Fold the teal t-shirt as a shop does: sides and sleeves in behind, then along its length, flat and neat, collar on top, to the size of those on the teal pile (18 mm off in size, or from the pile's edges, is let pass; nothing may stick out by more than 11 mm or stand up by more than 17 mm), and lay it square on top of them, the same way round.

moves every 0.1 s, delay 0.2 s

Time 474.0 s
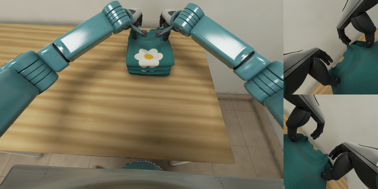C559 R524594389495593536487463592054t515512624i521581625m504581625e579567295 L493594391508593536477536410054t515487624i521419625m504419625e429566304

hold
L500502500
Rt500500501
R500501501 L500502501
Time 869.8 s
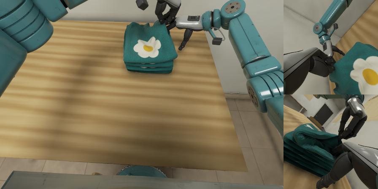C559 R529593373458590514415456528096t515488623i521595626m504606625e580569293 L518570368490595530403497477000t517452621i521443626m504455620e442534309

hold
hold
hold
Ri501498500
Ri501498501
Ri501497501
hold
hold
hold
hold
Ri500498500
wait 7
Ri500497501
R500502500
R500499500
R500496500
R502494500
R504492500i500502499
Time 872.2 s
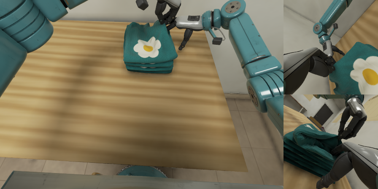C559 R530593373458590514415456529096t515488623i521595627m504606625e580569293 L518570368490595530403497477000t517452621i521443626m504455620e442534309

R506493500i500510498
R509494500i500512497
R512495501i500510498
R515496502
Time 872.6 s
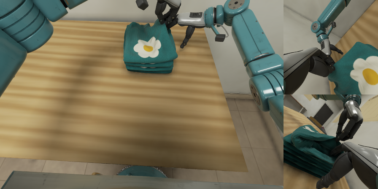C559 R531590373459590514415456529096t515488623i521596626m504606625e581568293 L518570368490595530403497477000t517452621i521443626m504455620e442534309

R516496502
R516496501500501499500
R515496501498503497500
R514495502495505495500
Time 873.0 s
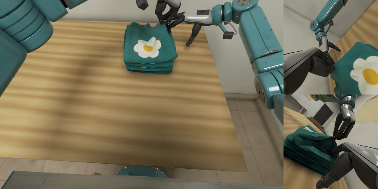C559 R537588373458590514415456528096t515488623i521606624m504606625e583565293 L518570368490595530403497477000t517452621i521443626m504455620e442534309

R513495502494506495500
R513495501495506494500
R512495501495505494500
R511495502495505494500
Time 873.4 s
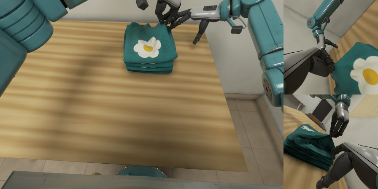C559 R543586374465593511414463536096t515488623i521606624m504606625e585563293 L518570368490595530403497477000t517452621i521443626m504455620e442534309

R510496502495505495500
R509496501495505495500
R508496501496505495500
R507497501496504496500
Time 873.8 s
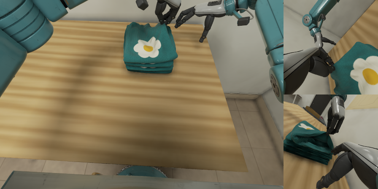C559 R549584374473596506415473545096t515488623i521606624m504606625e587559294 L518570368490595530403497477000t517452621i521443626m504455620e442534309

R506497501496504497500
R505498500497503497500
R505498500498503497500
R503498500498502498500
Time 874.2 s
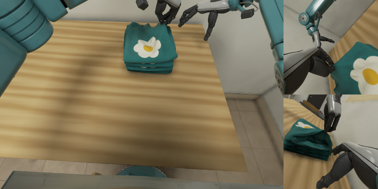C559 R552583374479598502417482552096t515488623i521606624m504606625e587556295 L518570368490595530403497477000t517452621i521443626m504455620e442534309

hold
R500500500
hold
hold
